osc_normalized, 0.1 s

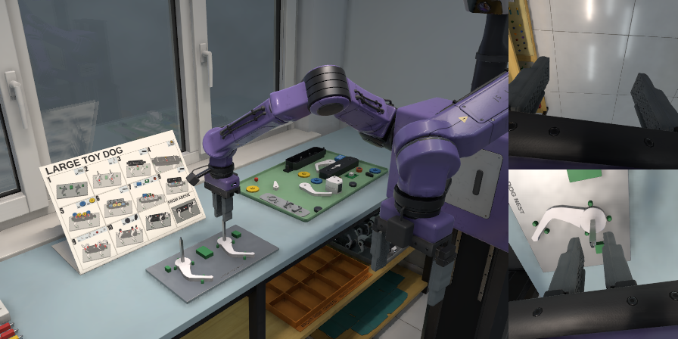R 433 -471 829, 0 0 -100, 14 -99 0, 24. L 492 151 1017, 0 0 -100, 0 100 0, 94. Base. Camera 1026 476 1461, -54 -73 -41, -80 60 -1

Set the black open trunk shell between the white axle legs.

[-0.070, -0.039, 0.030, 0.000, 0.000, 0.000, 0.48, 0.000, 0.000, 0.000, 0.000, 0.000, 0.000, -1.00, 0.000, 0.000, 0.000]
